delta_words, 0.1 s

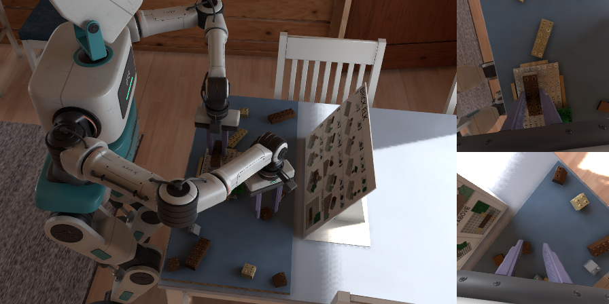R 114 1139 841, 0 100 0, -91 0 -41, 46. L -25 1145 1074, 0 100 0, 99 0 -14, 30. Base. Camera 1224, 1 73 68, 100 -1 0

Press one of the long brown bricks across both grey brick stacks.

R right 0 L down 5 near 1 tipaway 0 close 30 B500500500
